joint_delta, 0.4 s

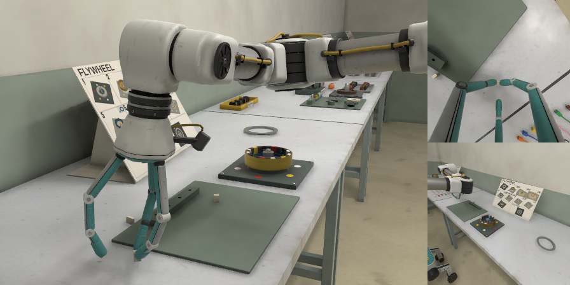R joints 87 15 -83 108 76 -92 -10, 555 108 33, 10 9 -99, -19 98 7, 32, tips 0 -12 200, 8 4 200, -40 24 199. Torso joints 256. Base. Camera 207 598 356, 39 -88 -26, -91 -41 0

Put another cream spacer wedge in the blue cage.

R512500513502517488501499t500500499i499499500m500500500 B500500500
